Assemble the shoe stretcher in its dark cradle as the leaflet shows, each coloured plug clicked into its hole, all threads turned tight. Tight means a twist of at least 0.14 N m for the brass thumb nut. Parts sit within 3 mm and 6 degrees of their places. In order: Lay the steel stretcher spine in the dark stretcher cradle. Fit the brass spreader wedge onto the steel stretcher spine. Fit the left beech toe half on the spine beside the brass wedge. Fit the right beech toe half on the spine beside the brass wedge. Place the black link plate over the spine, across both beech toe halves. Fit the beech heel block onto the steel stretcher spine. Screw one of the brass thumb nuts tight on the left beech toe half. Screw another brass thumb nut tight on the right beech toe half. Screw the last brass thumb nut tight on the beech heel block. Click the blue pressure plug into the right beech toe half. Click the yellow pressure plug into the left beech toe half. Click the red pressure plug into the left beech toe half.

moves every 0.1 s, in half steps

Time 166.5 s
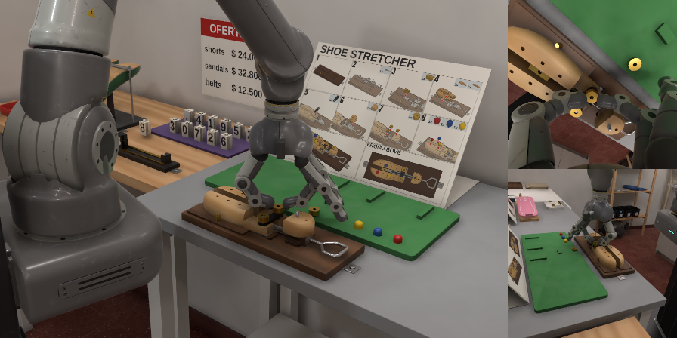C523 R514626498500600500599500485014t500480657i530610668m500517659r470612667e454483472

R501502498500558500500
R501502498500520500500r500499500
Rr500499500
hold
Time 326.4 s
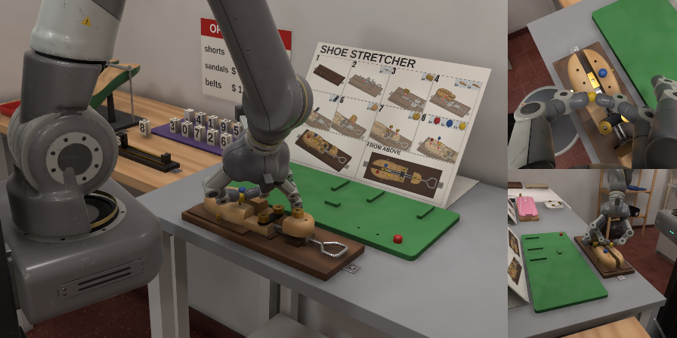C523 R497622500480582553594502533009t500482657i530602673m500514660r470602673e466479448

R499498502t500505498i500495502m500492497r500495502
Ri500495503r500495502
Ri500496502r500496502
Ri500497501m500492496r500497502
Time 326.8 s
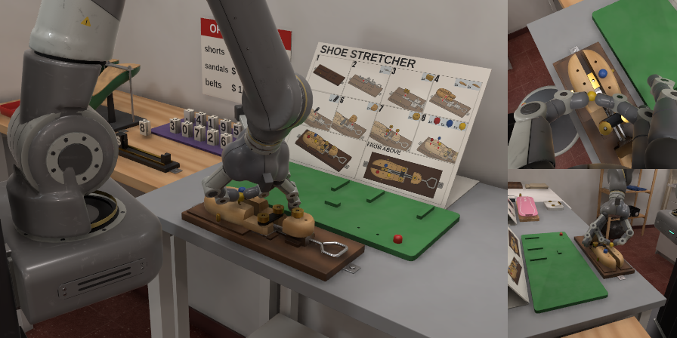C523 R496622501480582553594502533009t500482658i530597675m500514660r470597675e465479447

Ri500498501
hold
Rt500504498m500495497r500498501
R500498500i500502499m500495498r500502499
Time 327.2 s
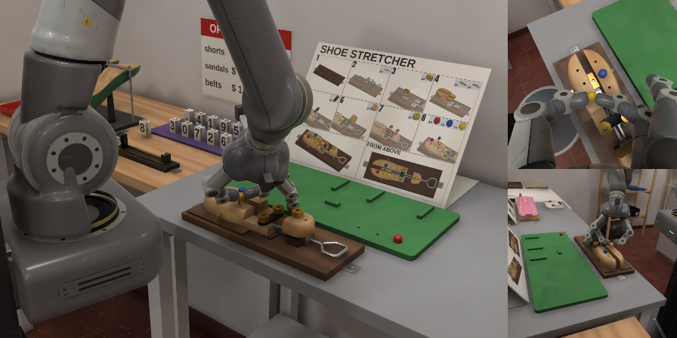C523 R497622500480582553594502533009t500482658i530595676m500514660r470595676e465479447

R500496500i500504498r500504498
R500496500i500506497r500506497
hold
hold
